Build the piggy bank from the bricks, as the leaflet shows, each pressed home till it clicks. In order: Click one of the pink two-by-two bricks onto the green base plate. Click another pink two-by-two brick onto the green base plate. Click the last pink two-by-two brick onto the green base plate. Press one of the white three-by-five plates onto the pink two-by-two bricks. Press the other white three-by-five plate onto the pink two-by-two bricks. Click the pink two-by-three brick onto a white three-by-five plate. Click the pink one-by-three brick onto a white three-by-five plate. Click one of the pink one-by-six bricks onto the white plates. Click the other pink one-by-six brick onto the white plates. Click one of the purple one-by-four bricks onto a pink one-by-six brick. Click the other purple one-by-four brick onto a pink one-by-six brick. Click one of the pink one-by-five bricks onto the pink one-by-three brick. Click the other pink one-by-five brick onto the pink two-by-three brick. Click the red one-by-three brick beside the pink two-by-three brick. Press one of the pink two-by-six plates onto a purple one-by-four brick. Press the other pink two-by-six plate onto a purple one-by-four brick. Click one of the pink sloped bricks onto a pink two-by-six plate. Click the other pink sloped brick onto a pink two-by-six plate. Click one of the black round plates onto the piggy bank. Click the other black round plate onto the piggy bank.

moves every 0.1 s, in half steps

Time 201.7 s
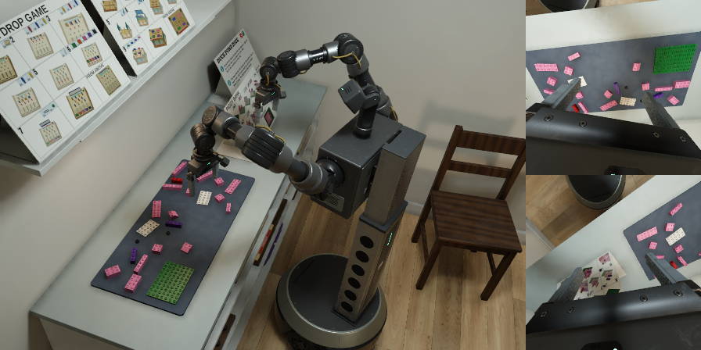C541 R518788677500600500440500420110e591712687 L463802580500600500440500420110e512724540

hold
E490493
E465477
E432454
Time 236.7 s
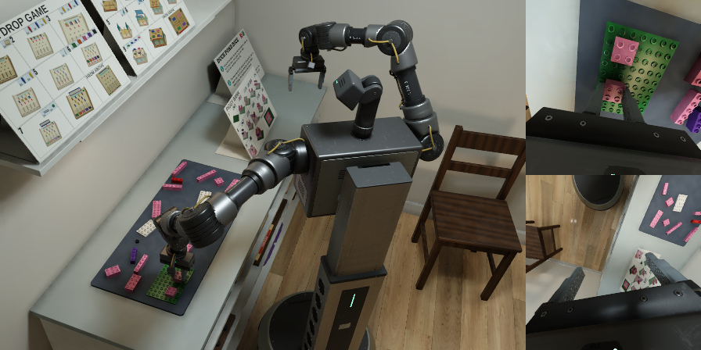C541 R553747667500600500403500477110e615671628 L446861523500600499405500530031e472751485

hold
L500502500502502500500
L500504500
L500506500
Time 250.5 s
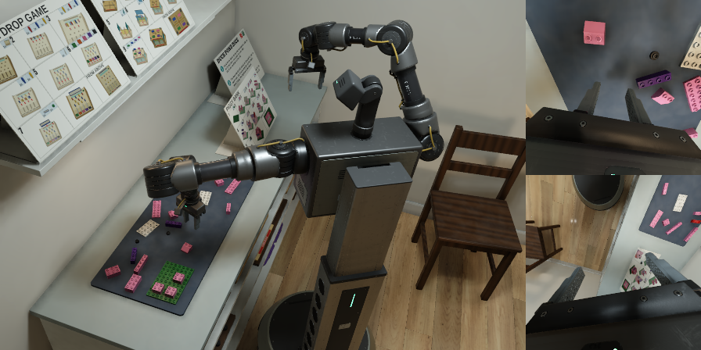C541 R553747667500600500403500477110e615671628 L451856585500600500422500563045e437754532

L532500605500514500500
L532502607500514500500
L532502607500516500500
L532500607500516500500
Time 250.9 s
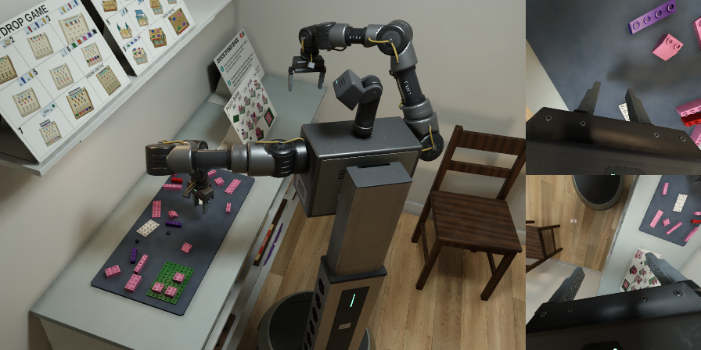C541 R553747667500600500403500477110e615671628 L458856607500600500429500571045e432755559

L532500605500514500500
L532500607502514500500
L532500607502516500500e520500613
L532500607500516500500e526498611
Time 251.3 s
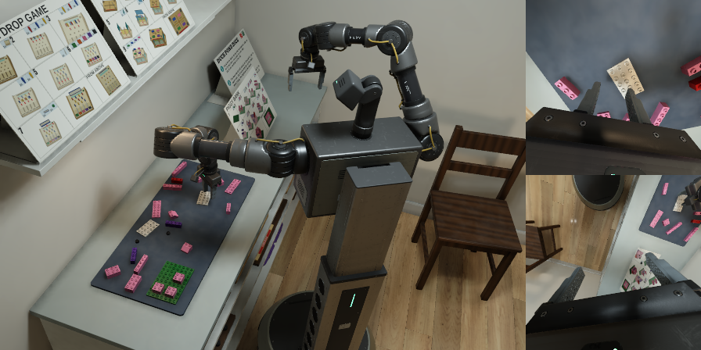C541 R553747667500600500403500477110e615671628 L464856630500600500437500578045e434757583

L530500605500516500500e532500605
L529500595500514500500e533500589
L525500583502512500500e533502577
L522502567502508500500
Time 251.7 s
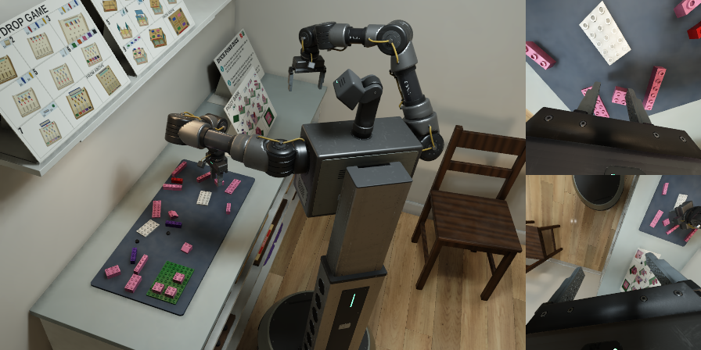C541 R553747667500600500403500477110e615671628 L470856649500600500445500584045e441757603

L516504553500506500500
L511510532500506500500
L505514518
L502512506
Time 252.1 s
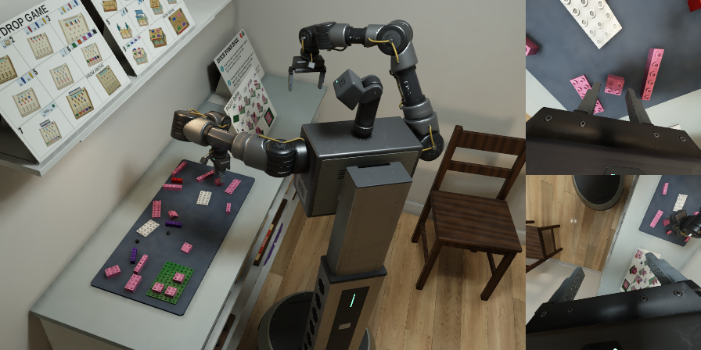C541 R553747667500600500403500477110e615671628 L472859655500600500448500585045e445758610

L500508502
hold
hold
hold
L500512500
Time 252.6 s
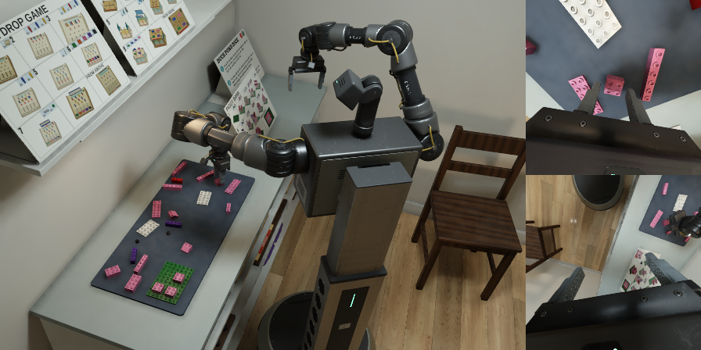C541 R553747667500600500403500477110e615671628 L472860655500600500448500585045e445759610

L500524500
L498526500
L498520502
L500512500
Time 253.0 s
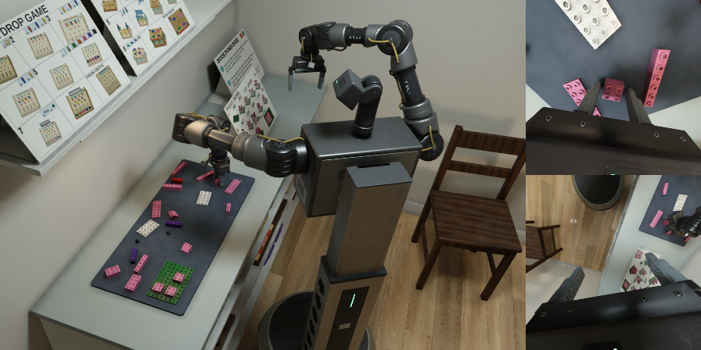C541 R553747667500600500403500477110e615671628 L471864656500600500448500585045e446762611

hold
hold
L500498500500500500460
L500498500500500500460
L500500500500500500460
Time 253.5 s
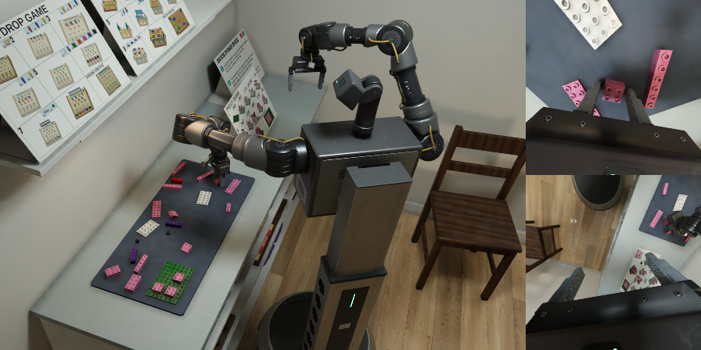C541 R553747667500600500403500477110e615671628 L471865656500600500448500585044e446762611

L500500500500500500460
L500500500500500500469
hold
L502498500
L502486500
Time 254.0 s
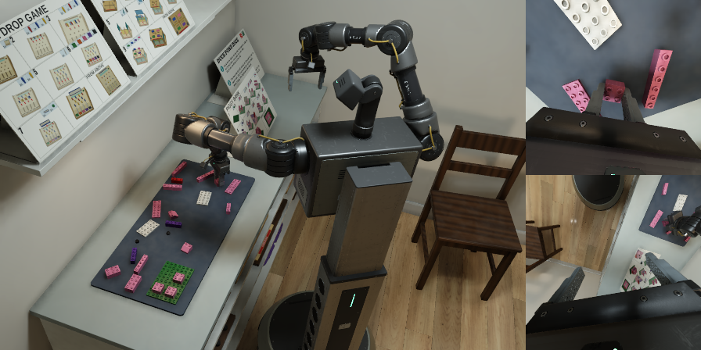C541 R553747667500600500403500477110e615671628 L471865655500600500448500585031e446762611

L500472498
L496460490500502500500
L495458478500504500500
L489472462500508500500
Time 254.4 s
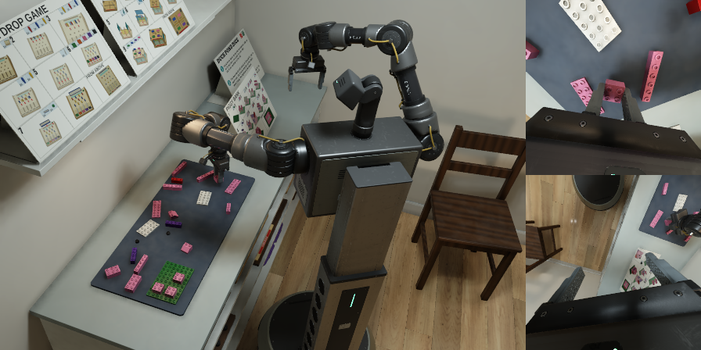C541 R553747667500600500403500477110e615671628 L471858653500600500449500586031e444758608

L484488443500510500500e476482455
L479498423500514500500e470490437
L473500409500518500500e467492421
L470500397498520500500e465500403
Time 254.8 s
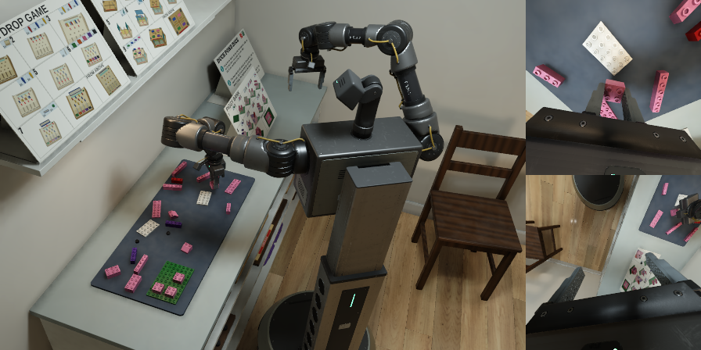C541 R553747667500600500403500477110e615671628 L467856639500600500458499591031e438756595

L468498391498520500500e466498389
L470500387500520500500e476496389
L470500389500522500500
L468500389500522500500
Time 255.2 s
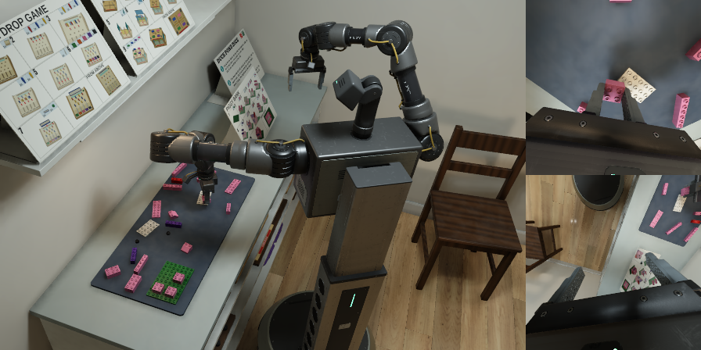C541 R553747667500600500403500477110e615671628 L460856616500600500472499596031e432755572

L468500389498520500500
L468500387498520500500
L468498389500522500500
L468498387500522500500
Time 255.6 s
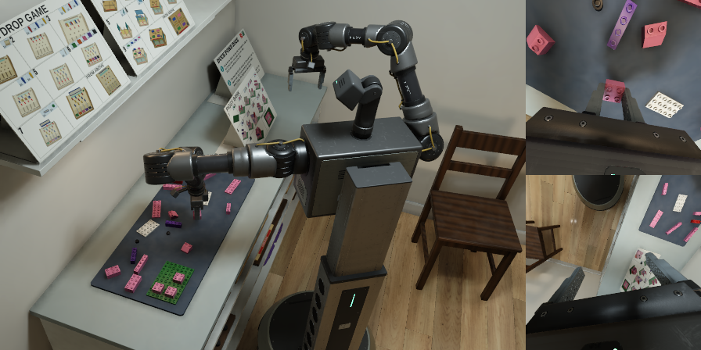C541 R553747667500600500403500477110e615671628 L453856592500600500487500599031e434755544

L470500389500520500500
L470500389500520500500e546492378
L468500391500522500500e554494384
L468500391500522500500e558490390
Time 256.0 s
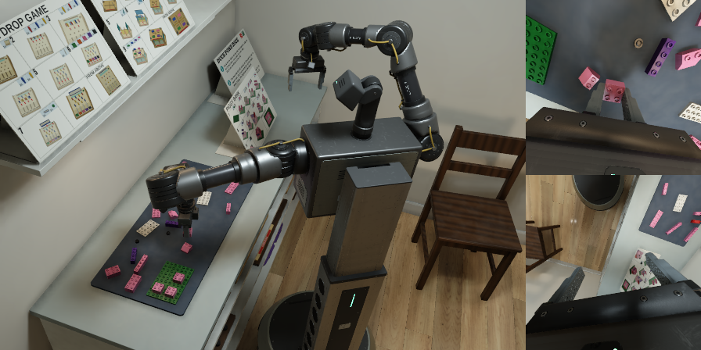C541 R553747667500600500403500477110e615671628 L447856569500600500502500600031e443753518

L468500389498520500500e557486404
L468498387498520502500e561482414
L470498391500522502500e561482424
L472500397500520500500e556482436
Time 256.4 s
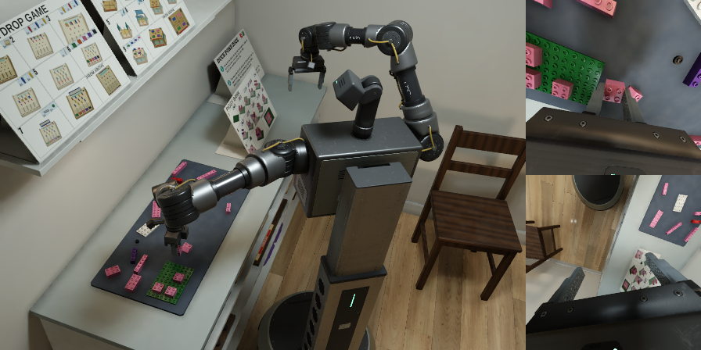C541 R553747667500600500403500477110e615671628 L440856546500600500518500598031e456750499

L473500409500518500500
L479502425500514500500
L482506441500512500500
L487516462
